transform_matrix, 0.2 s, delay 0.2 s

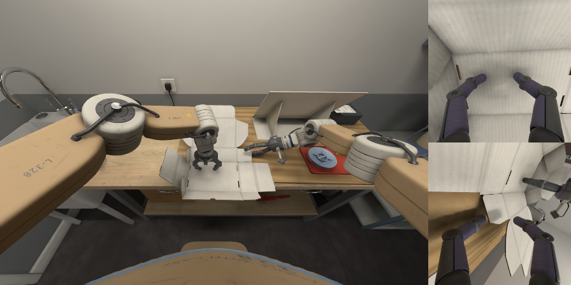R 515 -169 61, 11 85 -52, -29 53 80, 50, tips 0 -34 146, 0 33 146. L 439 31 33, 10 0 -99, -2 -100 0, 50, tips 0 34 146, 0 -33 147. Base. Head 0 48. Camera 95 -2 594, 67 0 -75, 0 -100 0
right matrix: -0.951 -0.290 0.110 0.515 -0.062 0.526 0.848 -0.169 -0.304 0.799 -0.518 0.061; gripper: 0.050; thumb: 0.000 -0.034 0.146; index: 0.000 0.033 0.146
left matrix: 0.994 -0.020 0.104 0.439 -0.020 -1.000 0.002 0.031 0.103 -0.004 -0.995 0.033; gripper: 0.050; thumb: 0.000 0.034 0.146; index: 0.000 -0.033 0.147
base: 0.000 0.000 0.000
head: 0.002 0.839

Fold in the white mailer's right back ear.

right matrix: -0.951 -0.289 0.110 0.475 -0.062 0.527 0.848 -0.146 -0.303 0.799 -0.519 0.079; gripper: 0.051; thumb: 0.000 -0.033 0.146
left matrix: 0.995 -0.019 0.102 0.439 -0.019 -1.000 -0.006 0.030 0.102 0.004 -0.995 0.029; index: 0.000 -0.032 0.148
head: 0.003 0.837
